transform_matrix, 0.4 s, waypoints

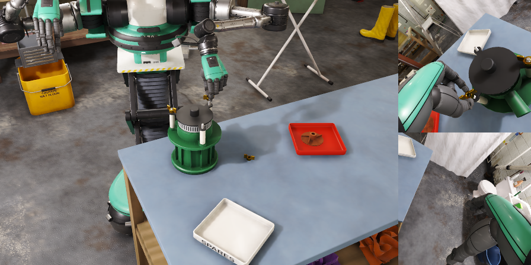R 362 -283 1241, 1 -1 -100, 100 0 1, 96, tips 15 -12 123, 21 106 124, 4 106 125, -13 107 122, -28 104 102. L 447 186 1053, 0 0 -100, -98 -18 0, 6, tips 15 -31 125, 16 -60 126, 6 -44 67, -10 -41 60, -21 -40 55. Base. Camera 1574 -8 1782, -78 11 -61, 13 99 1
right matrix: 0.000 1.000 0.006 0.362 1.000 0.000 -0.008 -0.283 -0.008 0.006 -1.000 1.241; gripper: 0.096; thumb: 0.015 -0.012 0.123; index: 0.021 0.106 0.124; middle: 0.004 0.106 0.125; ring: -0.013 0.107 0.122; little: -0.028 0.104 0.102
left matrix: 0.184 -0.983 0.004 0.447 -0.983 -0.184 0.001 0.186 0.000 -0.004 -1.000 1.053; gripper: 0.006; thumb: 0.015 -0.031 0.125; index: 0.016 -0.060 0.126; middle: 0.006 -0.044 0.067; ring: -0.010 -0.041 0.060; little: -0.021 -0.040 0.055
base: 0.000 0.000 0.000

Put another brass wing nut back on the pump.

right matrix: 0.000 1.000 0.006 0.362 1.000 0.000 -0.008 -0.283 -0.008 0.006 -1.000 1.240
left matrix: 0.185 -0.983 -0.023 0.449 -0.983 -0.184 -0.024 0.188 0.019 0.027 -0.999 1.046; gripper: 0.000; thumb: 0.015 -0.035 0.124; index: 0.017 -0.055 0.124
